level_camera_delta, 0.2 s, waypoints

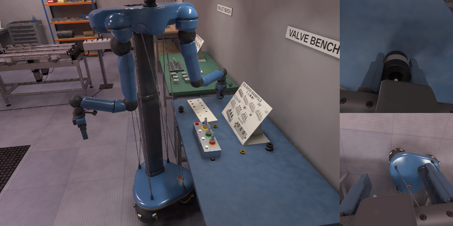R -554 806 1125, 0 100 0, -39 0 92, 94. L 408 903 1748, 0 100 0, 76 0 64, 42. Base. Camera 959, -2 52 86, 100 3 0

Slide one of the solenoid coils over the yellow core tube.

R500501500 L496484469500537500490 B500500500
